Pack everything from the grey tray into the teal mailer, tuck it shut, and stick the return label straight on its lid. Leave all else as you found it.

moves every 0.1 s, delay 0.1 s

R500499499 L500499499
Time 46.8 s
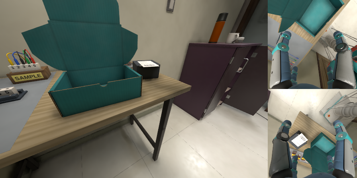C529 R535470325500600500406500467126t500427623i572500623m500572623r428500623e602430300 L450470298500600499595500532126t500573623i573500623m500427623r427500623e395429253 E481529

R500497499 L500497499
R500494499e500501503 L501494499e500499501
R501489499e501500505 L501489499e499496502
R501486499e500496505 L501485499e499492502
R500482499e500491504 L500482499e500489502
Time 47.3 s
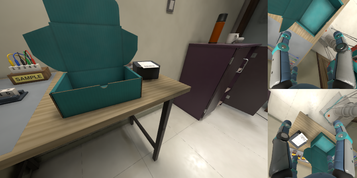C529 R535470325500600500406500467126t500427623i572500623m500572623r428500623e602432301 L450469297500600499595500532126t500573623i573500623m500427623r427500623e395430253 E481529

R500478499e499488503 L500478499e500485501
R500474499e499486503 L500475499e501483500
R501474499e498486503 L501474499e501483500
R500476499e499485502 L501476499e501483500
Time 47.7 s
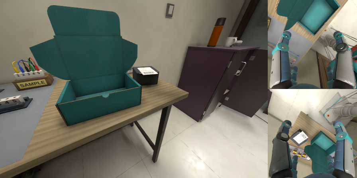C529 R535469325500600500406500467126t500427623i572500623m500572623r428500623e602435303 L450469298500600499595500532126t500573623i573500623m500427623r427500623e395432254 E481529

R500479499e499485502 L500478499e501483500
R500480499e500485502 L500480499e500484500
R500480499e500485502 L500480499e500483500
R501478499e499484502 L501479499e500482500
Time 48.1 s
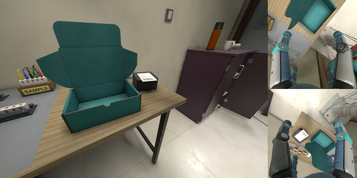C529 R535468325500600499406500466126t500427623i572500623m500572623r428500623e601437304 L450468298500600499595500532126t500573623i573500623m500427623r427500623e395433254 E481529

R501479499e500484501 L501479499e500482500
R500480499e500484501 L500480499e500483500
R500480499e499484501 L500480499e500483500
R500480499e499485502 L500480499e500483500
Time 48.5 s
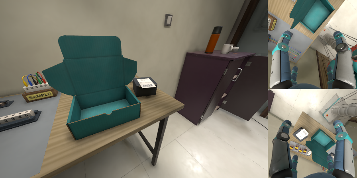C529 R535469325500600500406500467126t500427623i572500623m500572623r428500623e601439305 L450469298500600499595500532126t500573623i573500623m500427623r427500623e395434254 E481529

R500480499e499485502 L500480499e500483501
R500478499e499483502 L501478499e500482501
R500477499e499482501 L501476499e500480501
R501476499e499482501 L500476499e500480500
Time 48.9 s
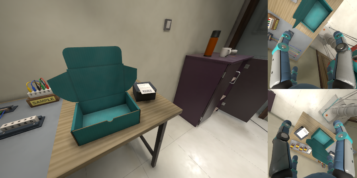C529 R535469325500600499406500467126t500427623i572500623m500572623r428500623e600440305 L450469298500600499595500532126t500573623i573500623m500427623r427500623e396434254 E481529

R501479499e499483501 L500479499e500482500
R500480499e499484502 L500480499e500483501
R500479499e499484502 L501479500e500482501
R500478499e499483502 L501478499e500481501
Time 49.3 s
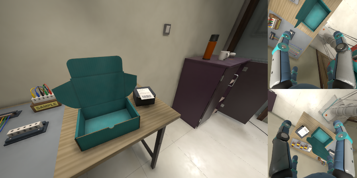C529 R535469325500600499406500467126t500427623i572500623m500572623r428500623e600441306 L450469298500600499595500532126t500573623i573500623m500427623r427500623e396435255 E481529

R500479499e499483502 L500479499e499481501
R500478499e499482502 L500478499e499481501
R501476499e499482502 L500476499e500480501
R501476499e499483502 L500476499e500480501
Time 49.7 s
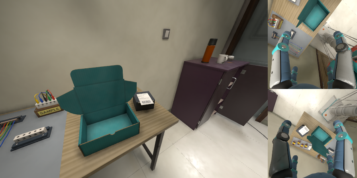C529 R535470325500600499406500466126t500427623i572500623m500572623r428500623e600444307 L450469298500600499595500532126t500573623i573500623m500427623r427500623e396437255 E481529

R501477499e498483502 L501477499e500481501
R500478499e498484502 L501478499e500482501
R500480499e498486503 L500479499e499483501
R500482498e499486503 L500482499e498484501
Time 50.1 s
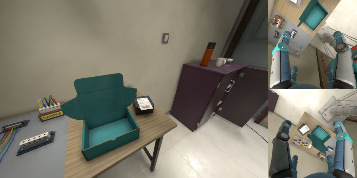C529 R535469325500600499406500467126t500427623i572500623m500572623r428500623e599446308 L450469298500600499595500532126t500573623i573500623m500427623r427500623e396438256 E481529

R500486498e500489502 L501487499e498487501
R500491499e499496502 L501491498e499494501
Re499502502
hold
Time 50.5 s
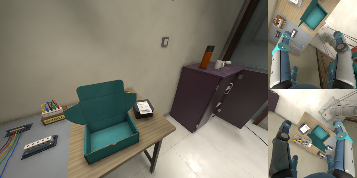C529 R535471325500600500406500466126t500427623i572500623m500572623r428500623e598449309 L450471298500600499595500532126t500573623i573500623m500427623r427500623e395440256 E481529

hold
hold
hold
B507500507
B519500521
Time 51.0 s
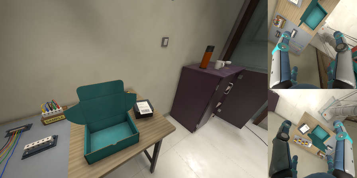C529 R535471325500600500406500467126t500427623i572500623m500572623r428500623e598449311 L450471298500600499595500532126t500573623i573500623m500427623r427500623e395440257 E481529

L498500503 B532501538
B544502552
R496500504 L496500503 B553502564
B558504570
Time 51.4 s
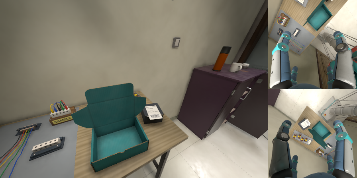C529 R535471325500600500406500466126t500427623i572500623m500572623r428500623e594449315 L450471298500600499595500532126t500573623i573500623m500427623r427500623e393440256 E481529

B560506567
B558508557
B551509544
B542510525
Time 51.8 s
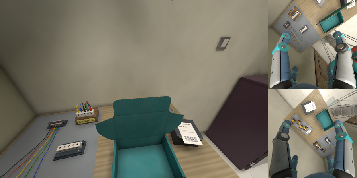C530 R535471325500600499406500466126t500427623i572500623m500572623r428500623e595449313 L450471298500600499595500532126t500573623i573500623m500427623r427500623e394440256 E481529

R503497495 B530511507
R504496493 L504497495 B515513491
hold
hold
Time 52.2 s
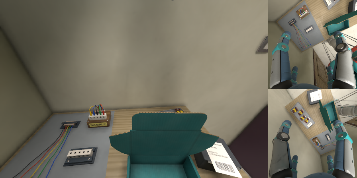C530 R535471325500600499406500466126t500427623i572500623m500572623r428500623e599449308 L450471298501600499595500532126t500573623i573500623m500427623r427500623e396440255 E481529

hold
R497500502
hold
hold
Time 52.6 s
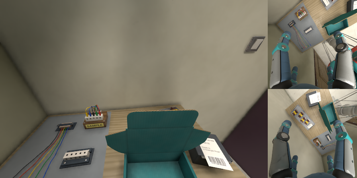C529 R535471325500600500406500466126t500427623i572500623m500572623r428500623e598449309 L450471298500600499595500532126t500573623i573500623m500427623r427500623e396440256 E481529

hold
hold
hold
B500500500
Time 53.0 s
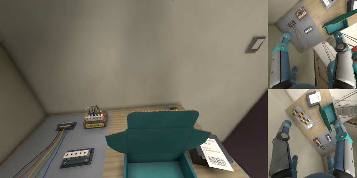C529 R535471325500600500406500466126t500427623i572500623m500572623r428500623e598449310 L450471298500600499595500532126t500573623i573500623m500427623r427500623e395440257 E481529

E501512
E503538
E506567
R500499500 E508584
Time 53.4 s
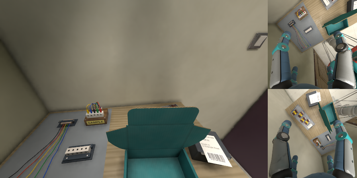C534 R536469325500600500406500467126t500427623i572500623m500572623r428500623e599447310 L450469299500600499595500531126t500573623i573500623m500427623r427500623e395438258 E481534

E508580
E505555
hold
L501498498
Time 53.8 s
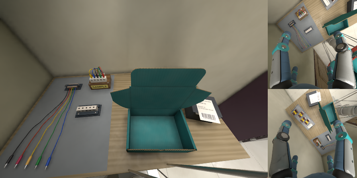C551 R538463327500600499405500470126t500427623i572500623m500572623r428500623e601441309 L452463304500600499596500528126t500573623i573500623m500427623r427500623e397432263 E483551

hold
hold
hold
hold
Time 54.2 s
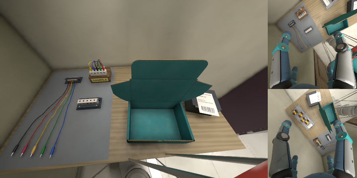C553 R539462328500600499405500470126t500427623i572500623m500572623r428500623e601440310 L453462304500600499596500528126t500573623i573500623m500427623r427500623e397431264 E483553

R506519504501494502500t500503500i497500500m500497500r503500500e514502493 L503517510496498493500t500497500i497500500m500503500r504500500e498506501
R512540511501487503500t500512500i489500500m500489500r511500500e526505487 L505536522493495486500t500488500i488500500m500512500r512500500e496520506
R517549515501484503500i488500500m500488500r512500500e527512487 L505545527492494483500t500488500i488500500m500512500r512500500
R517549515502484503500t500510499i489500499m500489499r511500499 L505546526493494482500t500490500i489500500m500511500r511500500
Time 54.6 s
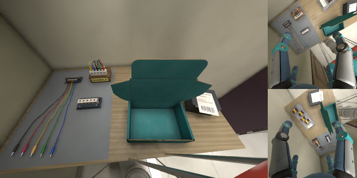C553 R542473331497600500409497458117t500435624i565500624m500565624r435500624e609443306 L454472310514599493594490533117t500565624i565500624m500435624r435500624e396439267 E483553

R517548513502484503500t500507499i490500499m500490499r510500499 L505547524494493482500t500493500i489500500m500511500r511500500
R517547512502484502500t500506500i489500500m500489500r511500500 L506547522495492483500t500495500i489500500m500511500r511500500
R518547513502484502500t500505500i488500500m500488500r512500500 L506547520497492483500t500495500i489500500m500511500r511500500
R519547514502485501500t500505500i495500500m500495500r505500500 L506548519498491483500t500494500i490500500m500510500r510500500
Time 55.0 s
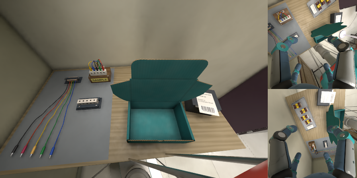C553 R548492337493600501420495440097t500444623i554500623m500554623r446500623e616450303 L457490320537592486586472543097t500556624i554500624m500446624r447500624e395453269 E483553

R519547515502486500500t500507500i495500500m500495500r505500500 L505549519499490483500t500493500i496500500m500504500r504500500
R518547515502487500500t500508500i496500500m500496500r504500500 L506549518500490483500t500492500i496500500m500504500r504500500
R518547515502488500500t500500501i495500500m500495500r505500500 L507549517502489484500t500501500i496500500m500504500r504500500
R518547515501489499500t500509500i480500497m500480497r520500497 L508549517503488485500t500492499i481500496m500519496r519500496
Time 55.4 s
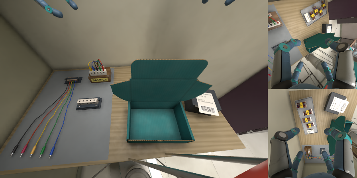C553 R557516344492600502436496423080t500453623i546500623m500546623r454500623e621461300 L461514330563577493566451556079t500548624i545500624m500455624r455500624e395477268 E483553

R517547516501491499500t500503500i499500500m500499500r501500500 L507549516504487485500t500497500i499500500m500501500r501500500
R516547516501492499500 L507549516505486486500r496500500
R516548515501494499500t500500499 L506548518507486488500t500499500
R515548514501495499500 L506545519508485490500t500499500
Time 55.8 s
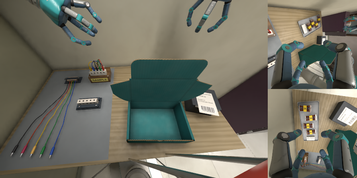C553 R563535351492600502446498416070t500456623i540500623m500540623r460500623e620468301 L463534337577563508545437563071t500544623i539500623m500461623r461500623e397491265 E483553

R515548514501497499500 L503539518509484492500
R515548514501499498500 L500532518509484493500
R514548513502500498500t500500501 L495523517509483494500
R514548513503502498500 L491515516508482495500
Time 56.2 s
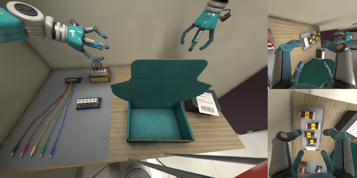C553 R570557358494600502450499413074t500456622i544500623m500544623r456500623e616479302 L465551346580550533521425562073t500544623i543500624m500457624r457500623e404506260 E483553

R515548513504504497500 L483505513507482497500
R515546513505505497500 L476497508506482498500
R511534509505505497500 L478492496504485499500
R508521506505505498500 L485490484501488500500
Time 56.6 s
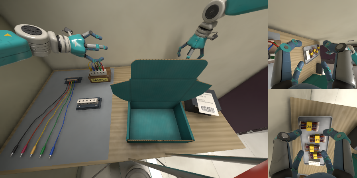C553 R576578364498600507446505416074t500456623i544500623m500544623r456500623e609492303 L457555353570541559500418557073t500543623i543500624m500457624r456500623e403513254 E483553

R507516505505505498500 L490489479500490500500
R506514504504505498500e492507501 L495489478500492499500
R503509503e494502501 L505490481500495498500
R501504502501501500500 L503495484498495499500e489438530
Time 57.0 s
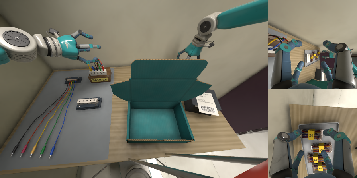C553 R580588367502599514440513421074t500456623i544500623m500544623r456500623e605497303 L452551345559541570491417555073t500543623i543500624m500457624r456500623e386498253 E483553

R501503501 L497499486497494500500e496452522
R502501500 L496501486498494501500e500470513
R501500500 L500499486498496501500
R501501500 L502498487498496501500
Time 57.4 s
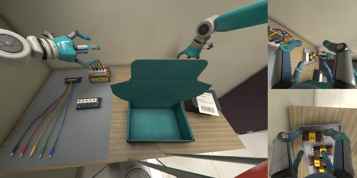C553 R580589367502599514440513421074t500456623i544500623m500544623r456500623e604497303 L452550340553542573487418556073t500543623i543500624m500457624r456500623e385481260 E483553

R501502501 L504497488498496500500
R502502500 L504497487499496500500
R501501500 L503498488499496501500
L501498492
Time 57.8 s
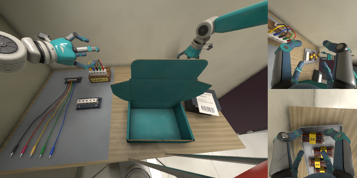C553 R581591368502599514440513421074t500456623i544500623m500544623r456500623e603498303 L453550335549544575484420557073t500543623i543500624m500457624r456500623e385477261 E483553

hold
hold
hold
R501499499
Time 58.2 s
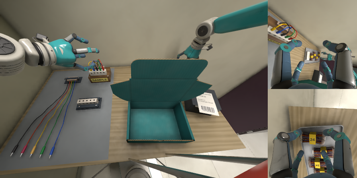C553 R581591368502599514440513421074t500456623i544500623m500544623r456500623e603499303 L453550334547545576483420558073t500543623i543500624m500457624r456500623e386476262 E483553

L501498499
R500499499 L501497499
hold
hold
